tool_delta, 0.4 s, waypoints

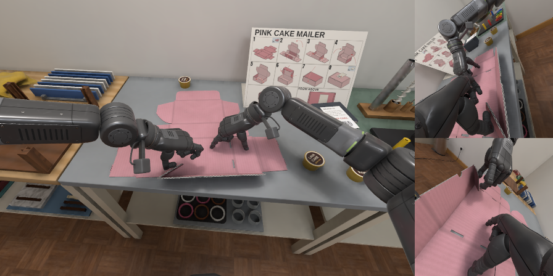R 77 492 401, -1 100 2, -100 -1 4, 72, tips 15 -13 123, 15 105 124, 7 43 75, -10 40 66, -22 39 60. L -65 449 305, 6 100 3, -91 7 -42, 26, tips 16 -19 106, 16 -75 108, 6 -44 74, -9 -40 66, -21 -39 59. Base. Head -3 39. Camera 1264, 1 74 67, 100 -1 0

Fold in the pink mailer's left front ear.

R507498521500503500485t508521505i503486503m500500500r500500500l500499500 L507498503500501509499t500500501i499500500m500500500r499500501l500500501 B500500500
